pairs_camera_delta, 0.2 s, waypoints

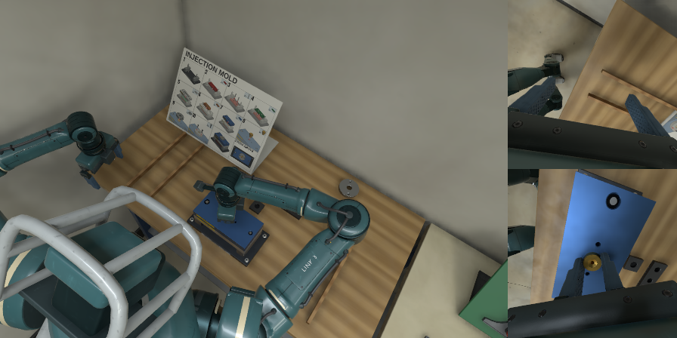R -78 141 993, -7 52 85, 9 -84 53, 27. L -446 2 995, -7 52 85, 37 -78 51, 110. Base. Camera 1042, 7 -52 -85

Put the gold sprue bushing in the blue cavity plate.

R: position x=+0 y=+0 z=+1 rotation rx=-0.1 ry=+0.0 rz=+0.0 grip=+15 | L: position x=+0 y=+0 z=+0 | base forward=+0 left=+0 turn_left=+0.0
